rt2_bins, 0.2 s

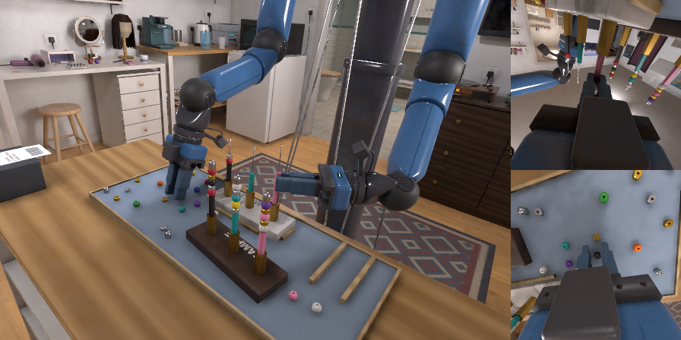R 522 -160 27, 29 -1 -96, -6 -100 0, 22. L 443 72 119, 60 -80 -1, 80 60 0, 10. Base. Camera 892 353 404, -71 -55 -45, -64 77 7

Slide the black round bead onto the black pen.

0 128 128 128 128 128 128 225 128 128 119 128 128 128 234 128 128 128
